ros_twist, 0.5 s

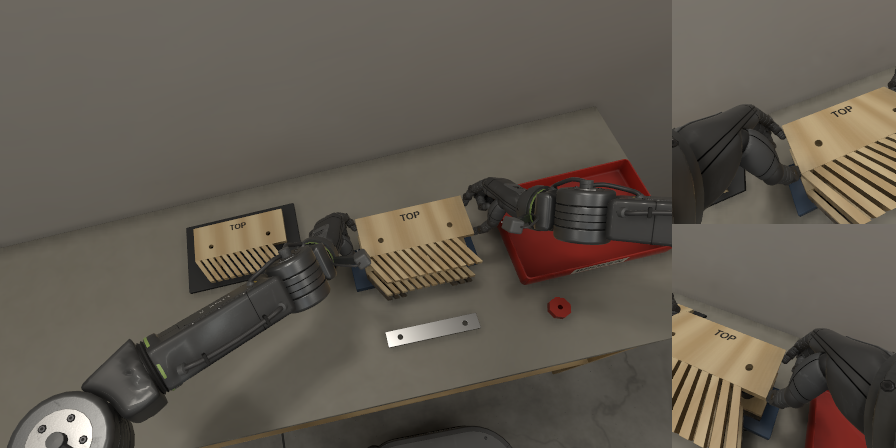R 553 -103 130, 0 46 -89, 100 0 0, 27, tips 10 12 105, 12 67 105, 5 36 62, -8 34 56, -18 33 51. L 549 97 130, 2 -46 -89, -100 -4 0, 26, tips 10 -13 104, 12 -67 105, 5 -36 62, -8 -34 56, -18 -33 50. Base. Camera 253 107 814, 44 3 -90, -17 -98 -11

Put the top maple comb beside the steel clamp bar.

right_twist: {linear: {x: -0.073, y: 0.000, z: -0.001}, angular: {x: 0.00, y: 0.00, z: 0.00}}
right_gripper: {position: 0.026}
right_thumb: {thumb_x: 0.005, thumb_y: 0.000, thumb_z: -0.003}
right_index: {index_x: 0.000, index_y: 0.000, index_z: 0.000}
right_middle: {middle_x: 0.000, middle_y: 0.000, middle_z: 0.000}
right_ring: {ring_x: 0.000, ring_y: 0.000, ring_z: 0.000}
right_little: {little_x: 0.000, little_y: 0.000, little_z: 0.000}
left_twist: {linear: {x: -0.074, y: 0.001, z: 0.000}, angular: {x: 0.00, y: 0.00, z: 0.00}}
left_gripper: {position: 0.028}
left_thumb: {thumb_x: 0.005, thumb_y: 0.001, thumb_z: 0.000}
left_index: {index_x: 0.000, index_y: 0.000, index_z: 0.000}
left_middle: {middle_x: 0.000, middle_y: 0.000, middle_z: 0.000}
left_ring: {ring_x: 0.000, ring_y: 0.000, ring_z: 0.000}
left_little: {little_x: 0.000, little_y: 0.000, little_z: 0.000}
cmd_vel: {linear: {x: 0.000, y: 0.000}, angular: {z: 0.000}}
